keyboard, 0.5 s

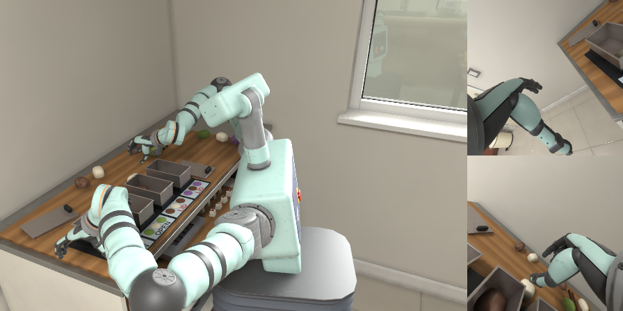R -357 667 1251, -40 91 13, -81 -42 41, 25, tips 13 13 104, 13 65 106, 5 36 62. L -367 666 731, 0 100 0, 99 0 -14, 81, tips 13 20 98, 17 -98 99, 3 -99 100. Base. Camera 849, 0 47 88, 100 1 0

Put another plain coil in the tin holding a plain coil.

R> d36 f40 w247 k6 e50 l3 x1
